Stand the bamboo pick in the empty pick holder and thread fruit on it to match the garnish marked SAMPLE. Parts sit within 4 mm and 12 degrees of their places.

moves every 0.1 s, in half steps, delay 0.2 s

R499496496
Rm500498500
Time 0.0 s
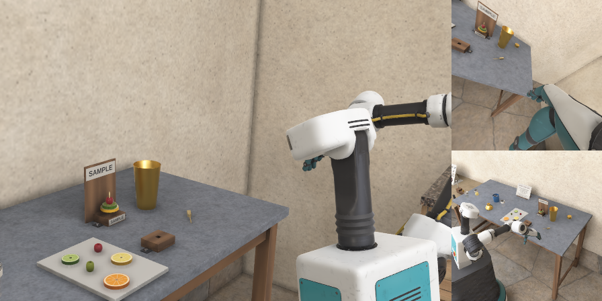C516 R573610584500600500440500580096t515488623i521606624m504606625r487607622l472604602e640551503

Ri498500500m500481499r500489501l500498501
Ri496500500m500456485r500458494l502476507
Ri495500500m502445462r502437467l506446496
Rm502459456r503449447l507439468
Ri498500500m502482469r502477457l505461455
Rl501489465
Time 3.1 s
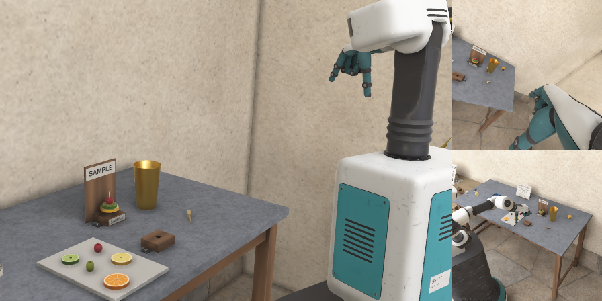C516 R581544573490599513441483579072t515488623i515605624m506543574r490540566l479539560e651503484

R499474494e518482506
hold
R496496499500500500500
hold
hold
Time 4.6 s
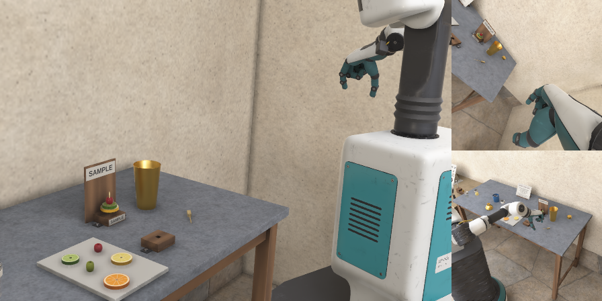C516 R595559606510590543414487549037t515509624i516578625m506543574r490540566l479539560e662518511

R505582599544466507500t501516498i501483497m500500498r500500498l500500498
R505582589548472512500t500503500i500499500m500500501r500500499l501500500
R508578576549478518500t500502500i500501500m500500501
R520578563547484519500i499509501r500500501l500500501
R536576552543494517500
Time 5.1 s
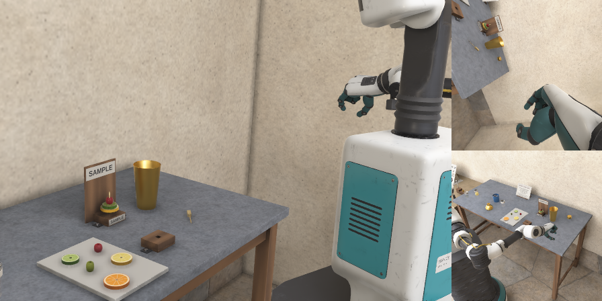C516 R597578628491570571407469520025t515518624i516573625m506543574r490540565l479539559e669551524

R544576544538502516500
R541570536525510511500
R535568531511516504500
R524562528504518501500
R525568531495522497500
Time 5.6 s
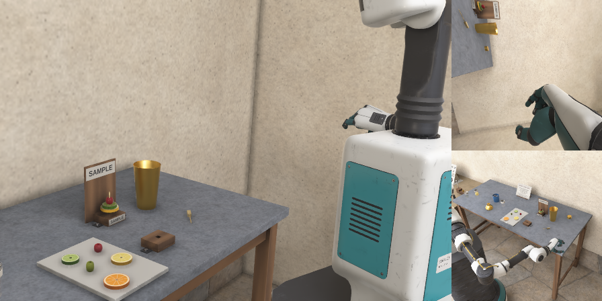C516 R607598641489548587412455513028t515517624i515577625m506543574r490540566l478539560e668585524

R530576543481528490500
R539580547465532481500
R557572539452532476500
R583556517445526473500
R606536488442518478500
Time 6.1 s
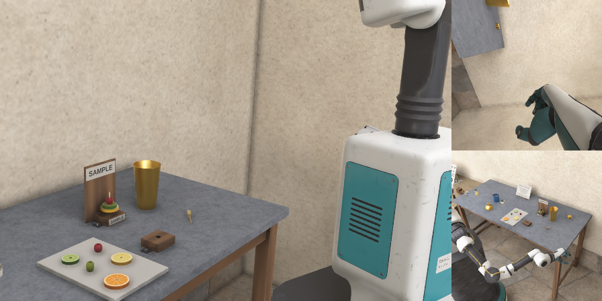C516 R619618651516568571414475543028t515517624i515577625m506543574r490540566l478539560e650606530

R607516467448510485500
R589494458462502494500
R556486465475498499500
R526488480
hold
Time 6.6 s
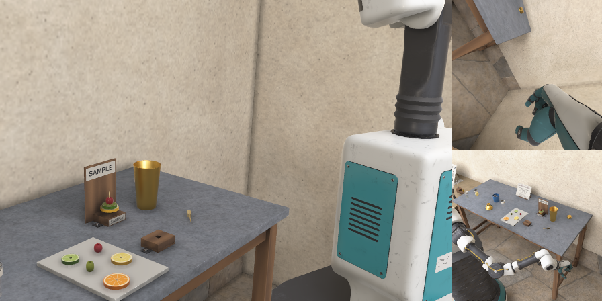C516 R640622645526586545414499552028t515517624i515577625m506543574r490540566l478539560e651597534

hold
hold
hold
hold
R499494494
R498492492
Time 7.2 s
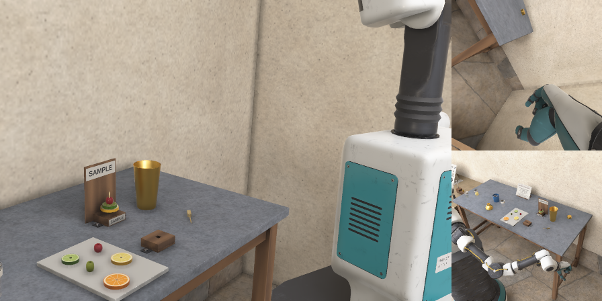C516 R641622644526586543414499552028t515517624i515577625m506543574r490540566l478539560e651596535

hold
hold
hold
hold
B499502506
B499505517
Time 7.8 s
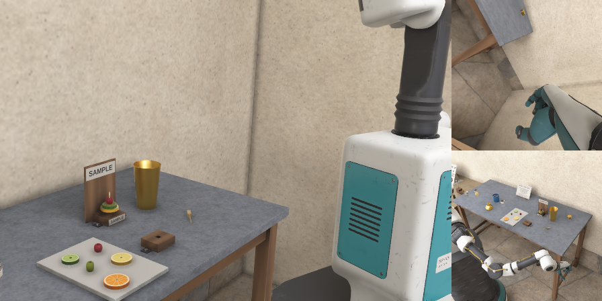C516 R641621644526586543414499552028t515517624i515577625m506543574r490540566l478539560e652596534

B498508530
B496511541
R497494495 B495513551
B494515559
B493518567
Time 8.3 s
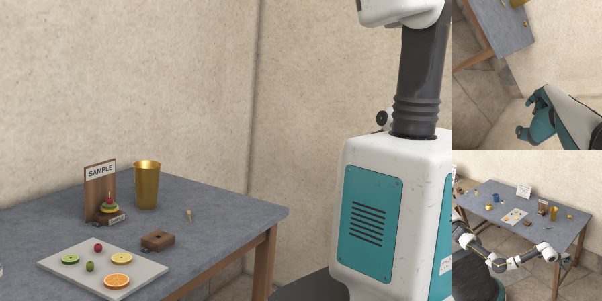C516 R606621646519586547408499538028t515517624i515577625m506543574r490540566l478539560e637596539

B493519571
B493520575
B493520575
B492520576
B492519572
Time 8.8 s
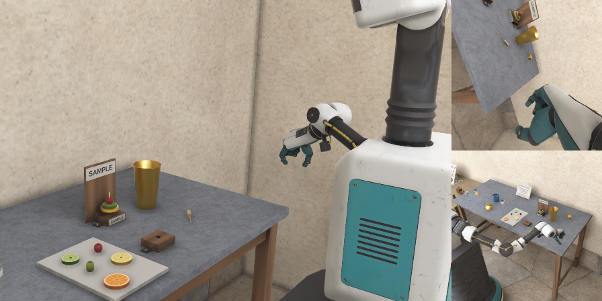C516 R549621638507587550401500514028t515517624i515577625m506543574r490540566l478539560e602596542

B494517566
B495516560
B495514551
B496511540
B497507529
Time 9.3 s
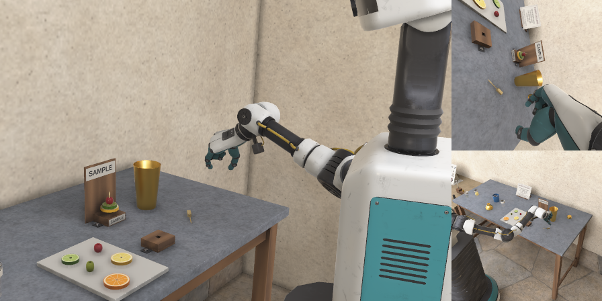C516 R497621618495587550400500490028t515517624i515577625m506543574r490540566l478539560e571596537

B498504518
hold
hold
hold
hold
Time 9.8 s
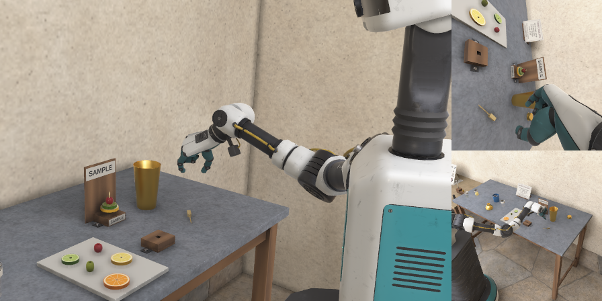C516 R485621611492587549401499484028t515517624i515577625m506543574r490540566l478539560e564596535

hold
R501510496502500502500t500505500i500496500
R500530500506500501500
R498560502513500501500t500505500i500496500
R499582504517500503500t500504500i500496500
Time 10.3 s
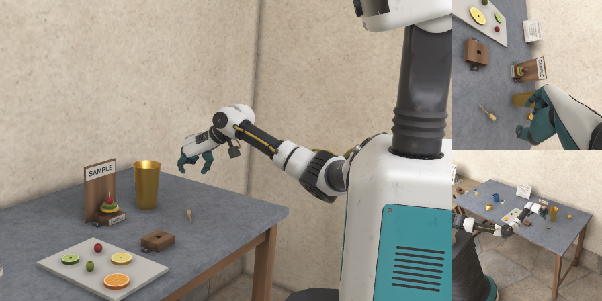C516 R485625611491585552401499484023t515521624i515574625m506543574r490540566l478539560e565597534

R497596503519500502500i500496500
R497592503519500502500
R498572500513500501500t501515496i502485496m500500498r500500498l501500498
R500546500508500500500t500505499i500495499m500500499r500500499l501500499
R502518498t501515496i502486496m500500497r500500498l500500498
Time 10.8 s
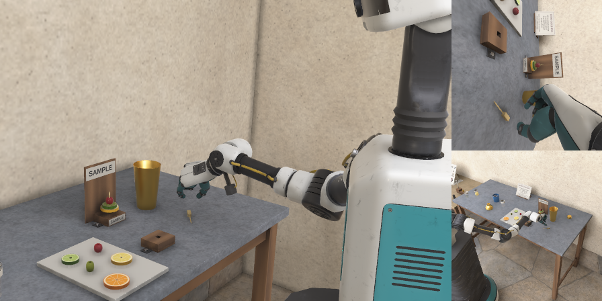C516 R484647613490577563401500484007t516531623i516563623m506543573r490540565l479539559e566607529

R501504496t499492502i498508502m500500501r500500501l500500501
hold
Ri498510503
hold
hold
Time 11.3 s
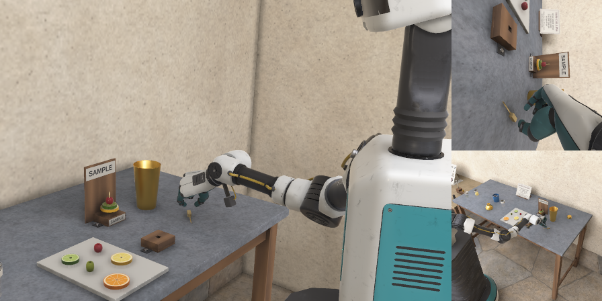C516 R484649613490577563401500484015t515526624i515569625m506543574r490540566l479539559e565609528

hold
R499494496
hold
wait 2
R501502506
R499510513
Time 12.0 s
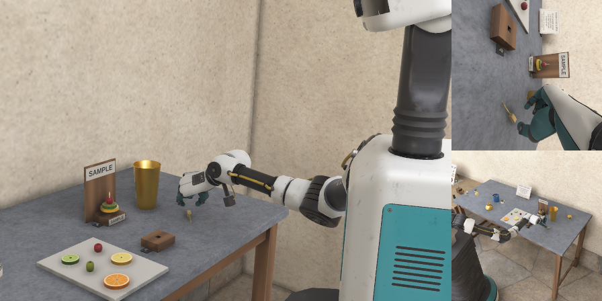C516 R483649614490577563401500484017t515524624i515569626m506543574r490540566l479539560e565609528

R497524517
R499534513
R501532506
R502522500
R502510498
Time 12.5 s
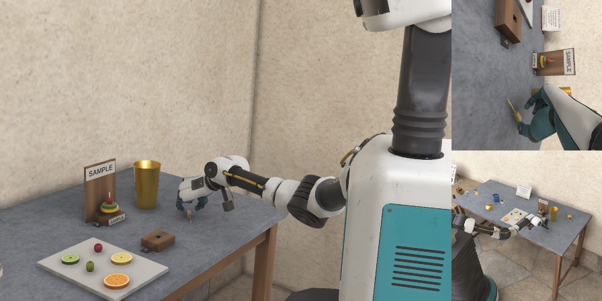C516 R483656618490577563401500484017t515524624i515569626m506543574r490540566l479539560e557609527

R503508495
hold
hold
hold
Rt500504500i500494500
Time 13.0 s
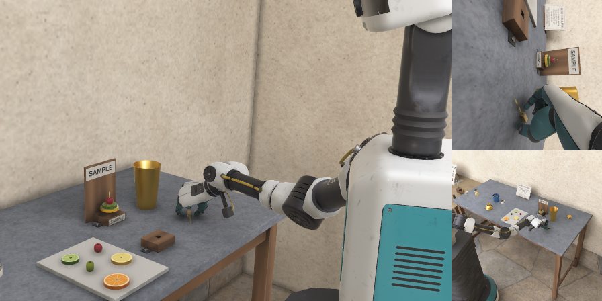C516 R483658617490577563401500484017t515525624i515569626m506543574r490540566l479539560e555609526

hold
Rt500504500i500493499
Rt500504500i501493499
Ri501494500
Rt500503500
Rt500503500i500495500
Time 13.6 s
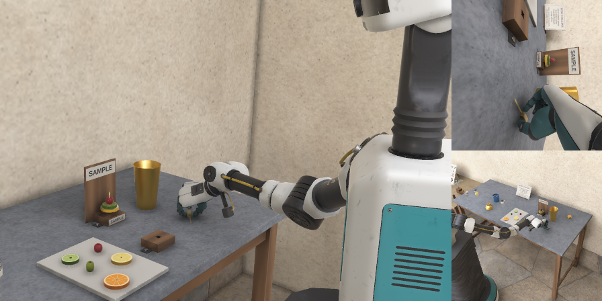C516 R483658617490577563401500484007t515530624i515562626m506543574r490540566l479539560e555609526

Rt500504500i501493499
Rt500504500i501493499
Rt500504500i501493499
Rt500502500i500496499
Rt501506498i502492497m500500499r500500498l500500499
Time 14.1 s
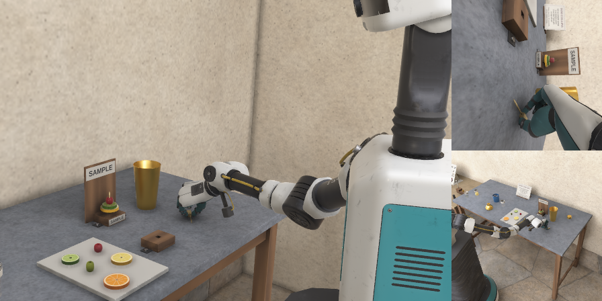C516 R483658617490577563401500484001t515534625i516557626m506543574r490540566l479539560e555609526

Rt501511496i502488495m500500497r500500497l501500497
Rt501512496i502487495
Rt501512496m500500497r500500497l501501497
Rm500500497r500500497
Rm500500497l500500498
Rm500500497r500500497l500500498
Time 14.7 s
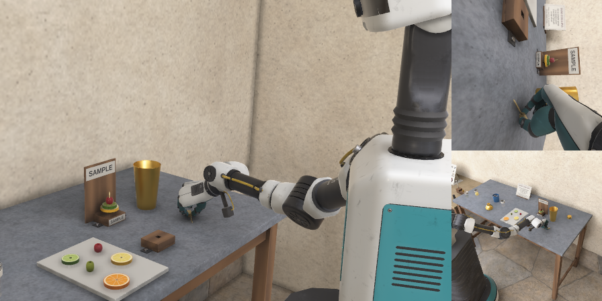C516 R483658617490577563401500484000t515535624i516556625m506544570r490540562l479540556e555609526

hold
R501494496m500500497r500501497l500501498
R501482494
R500468492496502501500
R497458484490508500500t501508498i501491497m500500497r500501498l500501498
R492460471480514500500t501505499i501494498m500501498r500502499l500501499
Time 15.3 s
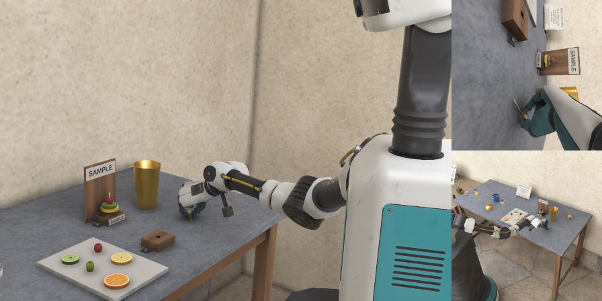C516 R483656617490577563401500485000t515535624i516556625m506544566r490541558l479541553e557609527

R483468459468520503500m500501500r499501500
R479474449458526503500r499501502l501499501
R476480444451530502500m500500502r500500502l501499502
R475480440449532503500
R475482440449532503500
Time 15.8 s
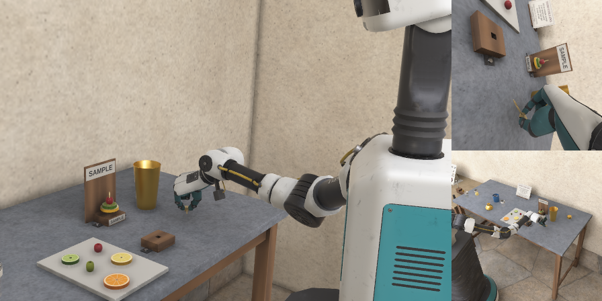C516 R479650607499592538400497504001t515534624i516556625m506545565r490542558l479541553e554608527

R477482440449532503500
R477482441447532503500
R479482441447532503500
R479484441447532503500
R479486439447532503500
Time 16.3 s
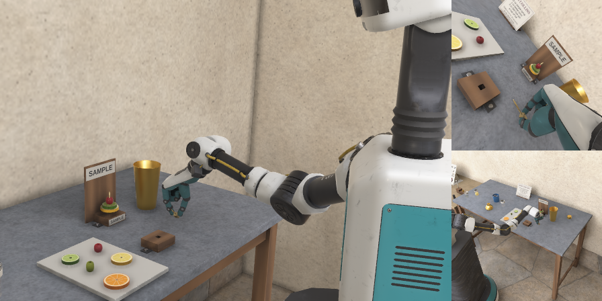C516 R473647592501600499404501529001t515534624i516556625m506545566r490542559l479541553e546605526

R479486439447532503500
R479486441449532503500
R482490447453528502500
R486494452460524503500
R492500465472518502500
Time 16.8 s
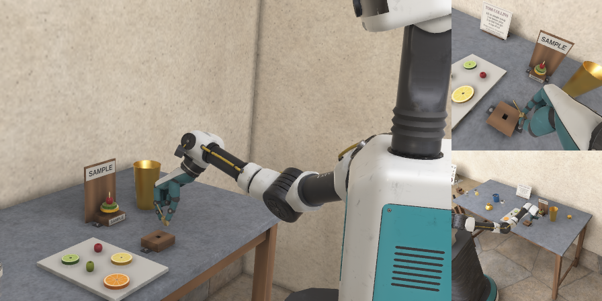C516 R466644575491588453417519552001t515534624i516556625m506545566r490542559l479541553e544605525

R497504476482512502500
R499502488
hold
hold
hold
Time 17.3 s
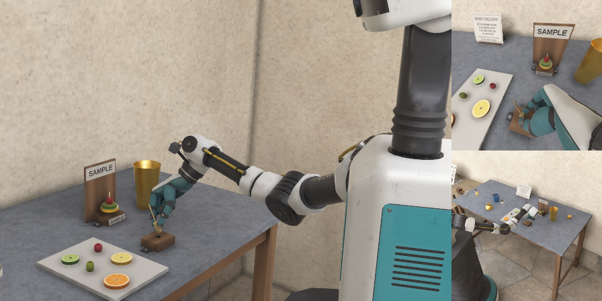C516 R464645570486580442421527556001t515534624i516556625m506545566r490542559l479541553e546606525

hold
R502500498498502498500
R500506500497502495500
R500508498497502495500
R499508494t502506498i501495499
R501506494
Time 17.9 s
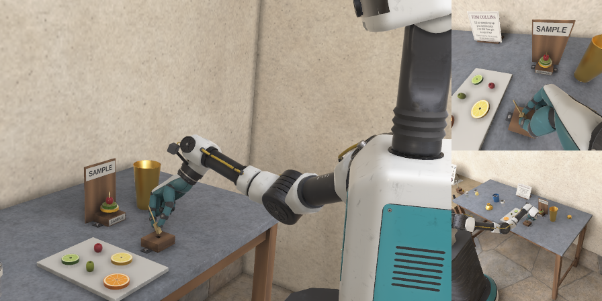C516 R464647570487579440423530556001t515534624i516556625m506545566r490542559l479541553e542605524

R501502494
R499498494
R495498495
R500498498500500508500
R506498499496500521500
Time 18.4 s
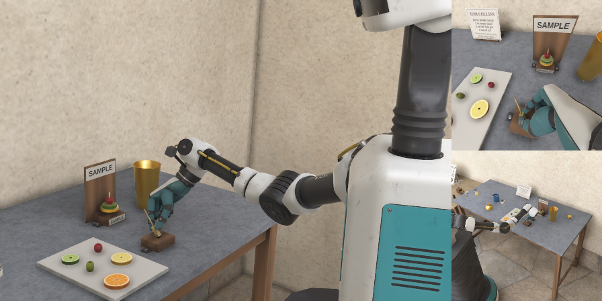C516 R463648570487579440423530556001t516535624i516557626m506545566r490542559l479541553e541606523

R514500499494500530500t499505499i501493498
R516500499493500534500t499506498i501492497
R516502499493502534500t499507498i501491497m500500499r500500499l500500499
R514504499495502532500t499509497i501490496m500500498r499501498l500501499
R512504499495500526500t500511497l500501498
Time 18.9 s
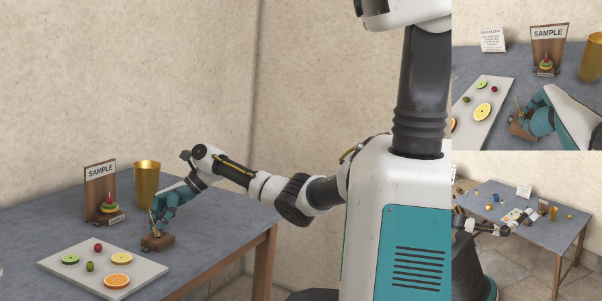C516 R465649570470571437418514555001t516534624i516556626m506545566r490542559l479541553e553608527

R510504500496500519500t500512496i502489496m500500498r500501498
R506502499496500511500t500513496i502489496
R503502497
R501500496500500502500t500512497i502488496
hold
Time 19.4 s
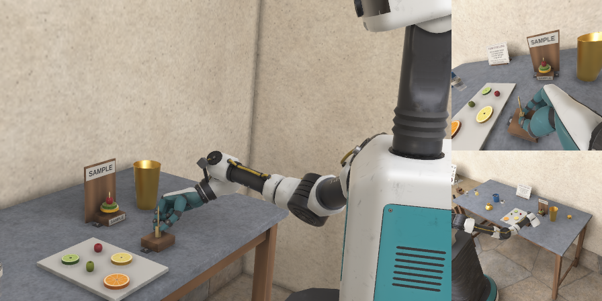C516 R466649571460564435417504555000t516535624i516556625m506545563r490543556l478542551e558608528

R501500496500500500500
hold
hold
R501494494501500494500
R499490494503500487500
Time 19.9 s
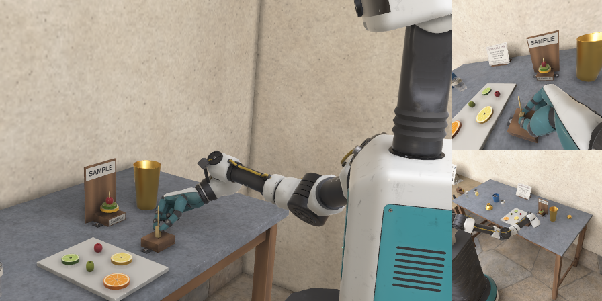C516 R466649571459564435417503555000t516535624i516556626m506545563r490543556l478542551e558608528

R494484493505500476500
R490480494507500468500t500508497i501491497
R490478494508500461500t500505498i501494498
R490480494508500461500t500506498i501493498m500500501r500500501l500500501
R493484495508500470500t500508498i501492497
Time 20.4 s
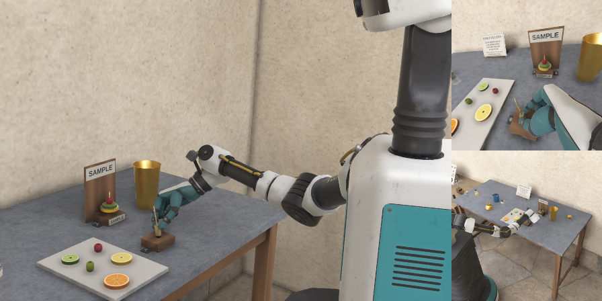C516 R465646570477575438420521556001t515534624i516556626m506545563r490543556l478542551e552607527

R495488495506500480500t501510497i501491496
R499492496502500489500t501508498i501492497r499500499l500500499
Rt501506499i501495499r499500500l501500500
Rm500500501r500499501
Ri501494498l501499502
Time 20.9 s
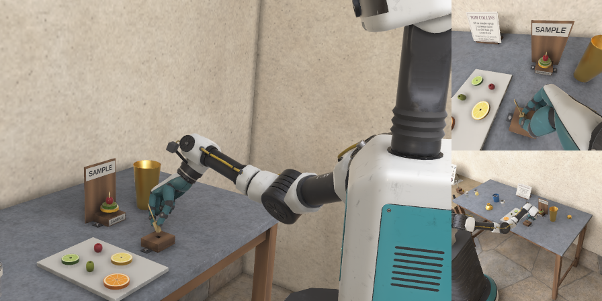C516 R464645570486579440423530557001t515535624i516557626m506545564r490543557l478542552e543605524

Rt501505498m500500502
hold
R503498495502500500500
R503502495504502501500
R503504495506504501500
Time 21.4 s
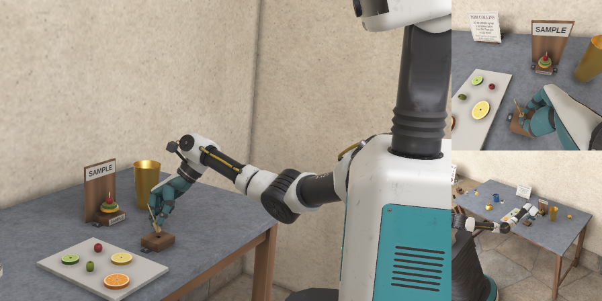C516 R464646570487579441423529557001t515534624i516556626m506545566r490542558l479541553e543605524

R503506495507504503500
R503506495504502501500
R501506496
R499502494
R496500493
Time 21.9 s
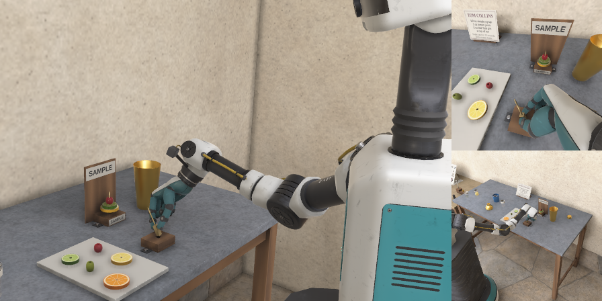C516 R464648570485581444424527559001t515534624i516556626m506545566r490542558l479541553e546608524

R497498495
R497496497499500506500
R504498499497500517500
R512500499496500528500
R516500501493500532500t501507498r500500501
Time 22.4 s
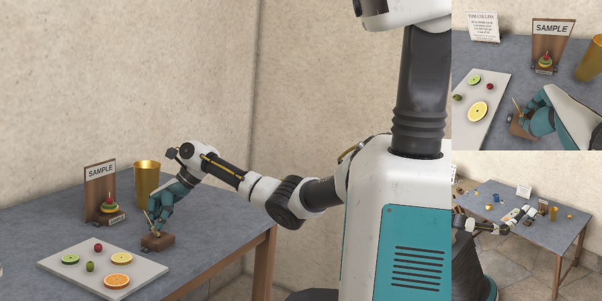C516 R463649570479579443422522559001t515534624i516556626m506545566r490542558l479541553e547609524

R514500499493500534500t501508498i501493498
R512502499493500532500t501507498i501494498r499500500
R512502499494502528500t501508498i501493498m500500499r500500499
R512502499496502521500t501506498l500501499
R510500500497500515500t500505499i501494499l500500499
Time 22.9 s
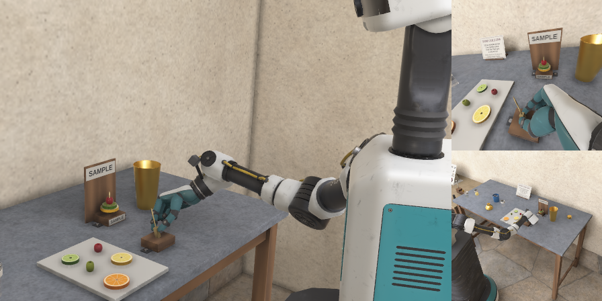C516 R465649570461569439419506558001t516535624i516556626m506545566r490542559l479541553e560609527

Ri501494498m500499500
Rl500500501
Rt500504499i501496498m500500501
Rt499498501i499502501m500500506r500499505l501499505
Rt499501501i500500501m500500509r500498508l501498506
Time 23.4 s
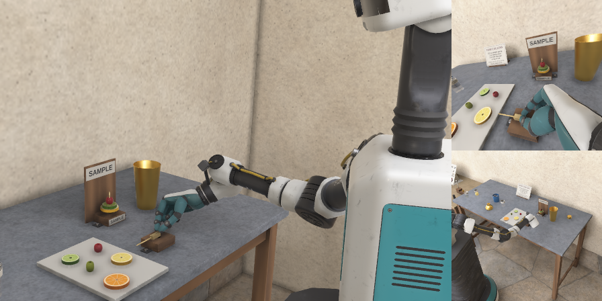C516 R466650570457565438419501558000t516539623i517551624m507544566r490542558l478541553e562609528

Rt499495501i499503501m500500504r500499504l500499503
R501484496502500500500t500487500i499517500m500500503r500500502l500500502
R501470496503500497500t500487500r500500502l500500501
R499462494511500494500i499513500
R498464490518500488500
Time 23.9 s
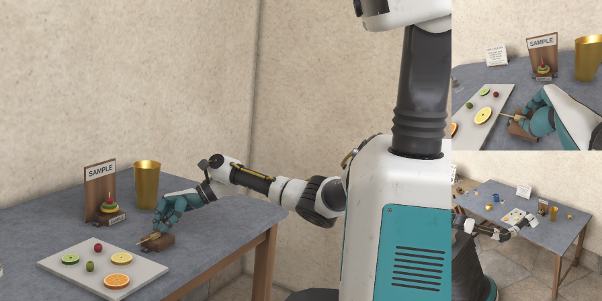C516 R466648570457566439419501558011t515528624i516565625m507544573r490540565l479539559e563608528

R495472485528500480500
R492480481537500472500
R487486476542500468500
R485486477548500467500
R485488477550500465500
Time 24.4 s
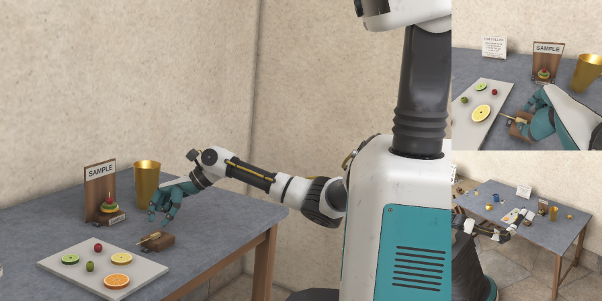C516 R465643568474589462419502559017t515524624i515569625m507544574r490540566l479539559e564611527

R485488479550500465500
R485490477550502465500
R487490476550500465500
R486492474549500463500
R486494474549500463500
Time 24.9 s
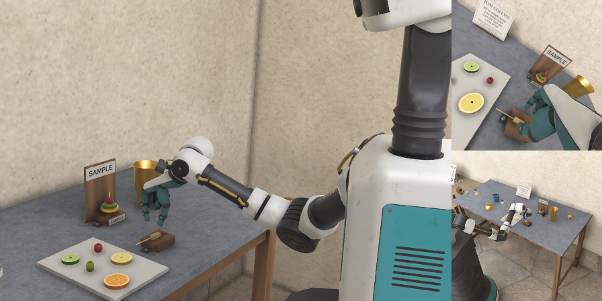C516 R462641565500600499420500560017t515524624i515569625m507544574r490540566l479539559e548622514

R486496474549500463500
R487498476551500460500
R487500478545500464500
R490502480540498469500
R493508485530498477500
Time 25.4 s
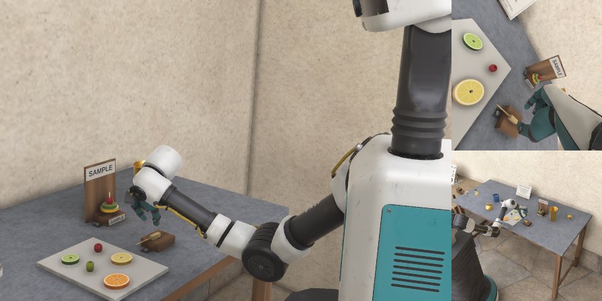C516 R460640561532585541421500561017t515524624i515569625m507544574r490540566l479539559e530627494

R498514490519500486500
R499510494511500494500
hold
hold
hold
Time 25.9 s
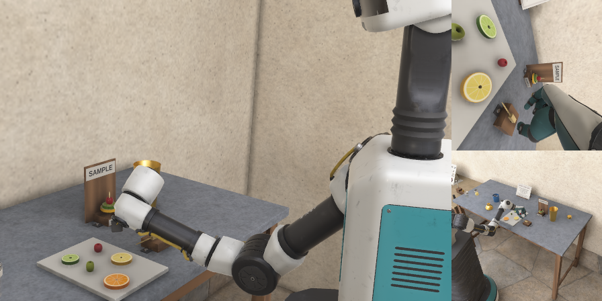C516 R459642560539576552420499560017t515524624i515569625m507544574r490540566l479539559e527629487

hold
hold
R502498498
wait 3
R510502506
R515508513
R517524515498500498500
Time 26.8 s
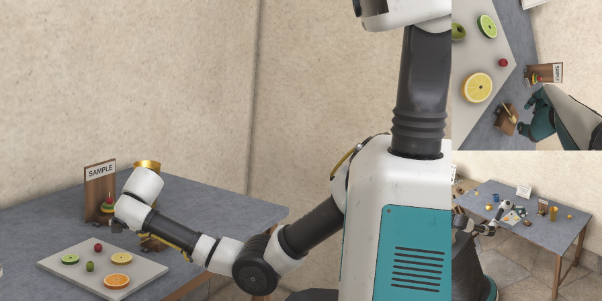C516 R460643561539576552420500560017t515524624i515569625m507544574r490540566l479539559e528629488

R513536514
R510536506
R504526501
R502514498
R502508498
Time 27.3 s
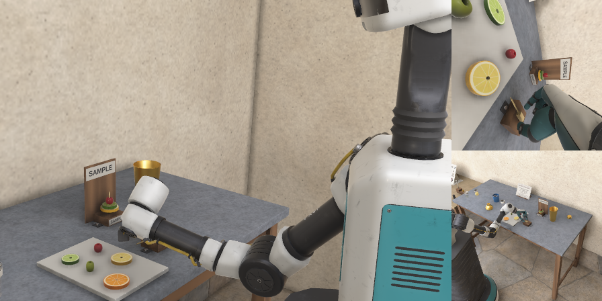C516 R462651563539577551420501560017t515524624i515569625m507544574r490540566l479539559e531631489

hold
R502498498
Rt500505500i500495500
hold
Ri500494500
Rt500504500i501494500
